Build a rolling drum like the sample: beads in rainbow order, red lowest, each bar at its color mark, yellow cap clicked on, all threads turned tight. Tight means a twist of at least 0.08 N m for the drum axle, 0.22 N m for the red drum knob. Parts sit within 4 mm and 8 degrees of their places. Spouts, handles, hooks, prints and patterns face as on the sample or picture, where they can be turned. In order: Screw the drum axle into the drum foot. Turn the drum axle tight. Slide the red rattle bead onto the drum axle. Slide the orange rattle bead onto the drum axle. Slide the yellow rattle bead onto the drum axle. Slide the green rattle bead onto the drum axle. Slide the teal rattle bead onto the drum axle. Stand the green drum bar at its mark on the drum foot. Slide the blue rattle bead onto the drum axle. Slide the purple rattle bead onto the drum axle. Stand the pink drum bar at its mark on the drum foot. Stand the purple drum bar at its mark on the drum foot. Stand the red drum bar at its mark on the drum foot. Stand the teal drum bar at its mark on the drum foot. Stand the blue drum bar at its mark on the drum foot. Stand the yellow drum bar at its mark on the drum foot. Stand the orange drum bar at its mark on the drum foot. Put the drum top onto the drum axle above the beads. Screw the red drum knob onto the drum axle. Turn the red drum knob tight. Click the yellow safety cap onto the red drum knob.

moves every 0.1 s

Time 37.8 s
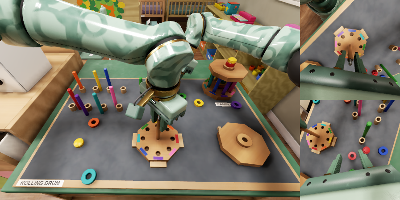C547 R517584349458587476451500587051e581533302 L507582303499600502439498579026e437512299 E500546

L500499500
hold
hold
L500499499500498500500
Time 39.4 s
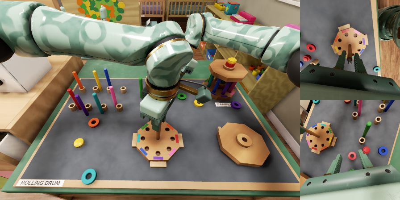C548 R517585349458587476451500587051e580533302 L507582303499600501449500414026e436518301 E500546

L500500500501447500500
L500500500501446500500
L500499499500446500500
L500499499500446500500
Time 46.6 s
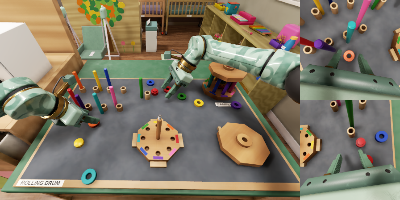C547 R519600356451587491482500598051e585542301 L448600322528587541580502440051e372545261 E500546

R507500524501516500500
R506500523501515500500
R505500520500513500500
R504500515500510500500
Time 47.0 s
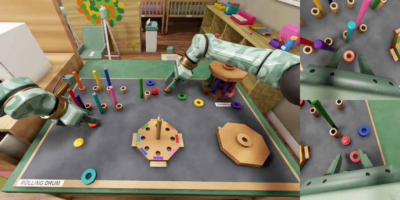C547 R521600365451587502503500600051e583543301 L448600322528587541580502440051e372545261 E500546

R503499510500507499500
hold
hold
R500500500
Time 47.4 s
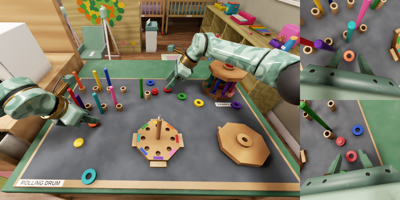C547 R522600368452587506511500599051e582543302 L448600322528587541580502440051e372545261 E500546

hold
hold
R500508499501500501500
R500517499
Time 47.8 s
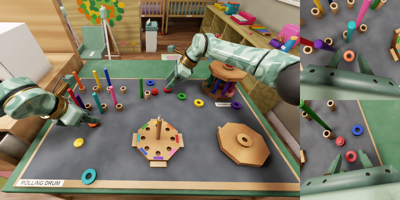C547 R522601369451587506511499599051e582544302 L448600322528587541580502440051e372545261 E500546

R501517500
R500513500
R500507499
hold
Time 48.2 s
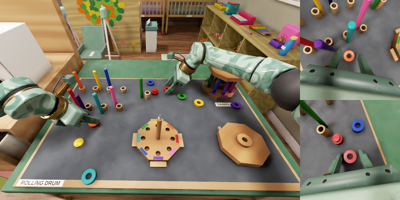C548 R522607369451587506511499599051e582548301 L448600322528587541580502440051e372545261 E500546

hold
hold
R500499499500500500460
R500499499500500500460
R500499500500500500461
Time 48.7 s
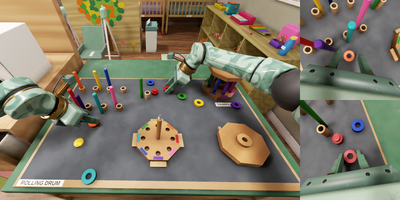C547 R522608368451587506511499599039e582548301 L448600322528587541580502440051e372545261 E500546

hold
hold
hold
R500495499
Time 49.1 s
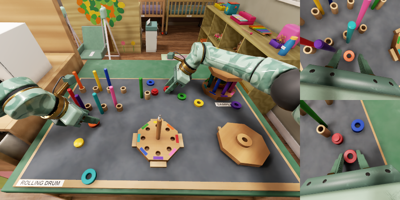C547 R522607369451587506511499599039e582548301 L448600322528587541580502440051e372545261 E500546

R500487499
R500476498
R499464496
R498458490e511472497
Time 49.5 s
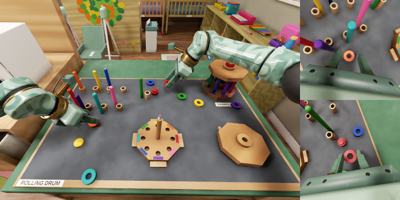C548 R522595367451587507511499599039e584542301 L448600322528587541580502440051e372545260 E500546

R497456482e516471495
R495458474
R493464467
R491471461
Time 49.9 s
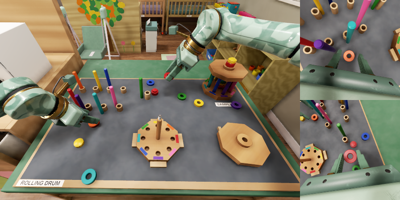C548 R519578355451587507511498599039e593531298 L448600322528587541580502440051e372545261 E500546

R490477456
R489482453
R489486452
R489488452
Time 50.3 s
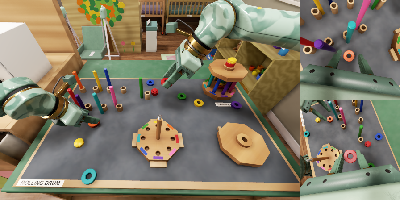C547 R514571335451587507511498599039e601525292 L448600322528587541580502440051e372545261 E500546

R489489452
R489490453
R490491454
R490492457
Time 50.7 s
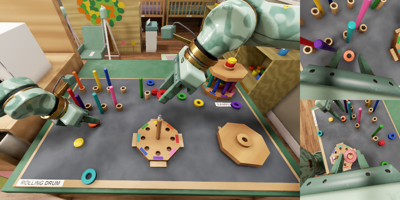C547 R510567315451587507511499599039e606522289 L448600322528587541580502440051e372545261 E500546

R491495460e502491496
R492499468
R495504479
R497505489500500501500
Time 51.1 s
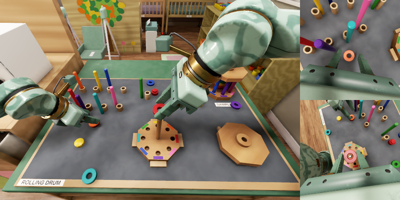C547 R507567303450587506511499599039e606520288 L448600322528587541580502440051e372545261 E500546

hold
R500500499
hold
hold
hold
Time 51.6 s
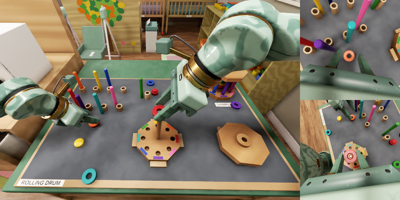C547 R507568303450586507511499599039e606520288 L448600322528587541580502440051e372545261 E500546

R500505499
R500510499
R501512499
R501513500
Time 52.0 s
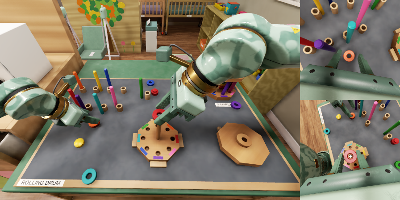C547 R507572303450586507511499599039e606522288 L448600322528587541580502440051e372545261 E500546

R500516499
R500519499
R500525500
R500531500
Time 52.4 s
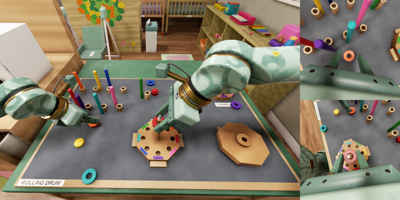C547 R507583303450586506511499599039e606527290 L448600322528587541580502440051e372545261 E500546

R500533499
R500533499
R500531500e496514504
R501528500
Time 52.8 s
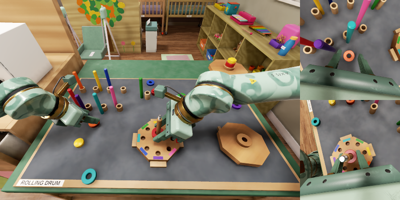C547 R507597303450586506511499599039e605534291 L448600322528587541580502440051e372545261 E500546

R501520499
R500512499
R500506499
hold
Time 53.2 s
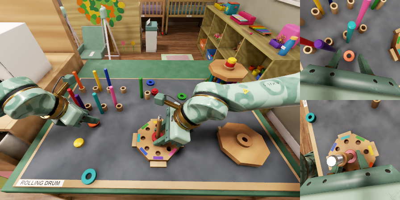C547 R507602303450586507511499599039e605538292 L448600322528587541580502440051e372545261 E500546

hold
hold
L500509500
L500517500
L500517500
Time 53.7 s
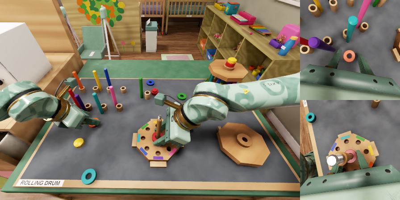C547 R507602302450586507511499599039e605538292 L448603322528587540580502440051e372547261 E500546

L500513499
L500507499
hold
hold
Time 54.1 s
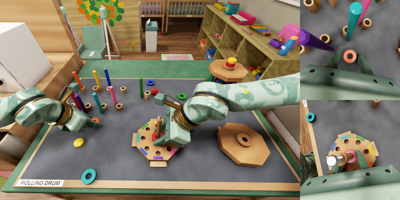C547 R507602302450586507511499599039e605538292 L448607322528587541580502440051e372548261 E500546

hold
R500499500500500499513 L500499499500500500460
L500499500500500500460
L500499500500500500461
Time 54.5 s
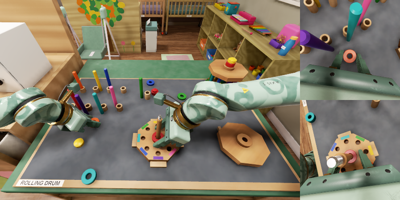C547 R507601303451587507511499599052e605537292 L448607322528587541580502440039e372548261 E500546

R500500499
R500495499
R500486499
R501474500 L500495499
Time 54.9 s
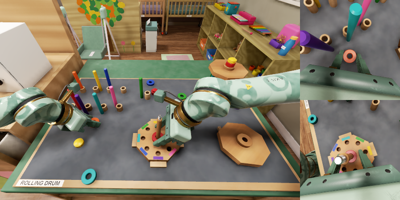C548 R507597302450587507511499599052e605536292 L448607322528587540580502440039e372548261 E500546

R503462500 L500486499
R507453500500502500500 L502474499
R513451501500504500500 L505461499
R523456502500506500500e521477478 L512455496500501500500e503482508
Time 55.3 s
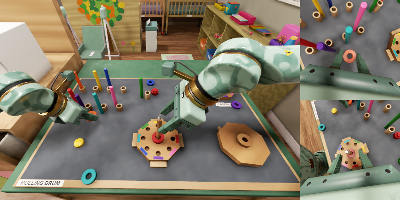C547 R512577303451587509516499599052e609526287 L450593321529587541580502440039e372544261 E500546

R535465503500509500500 L521454493500502500500e506480514
R544477504500512500500 L529458491500503500500
R550491506499513500500 L537465489500504500500
R551500513499515500500 L543472488500505500500
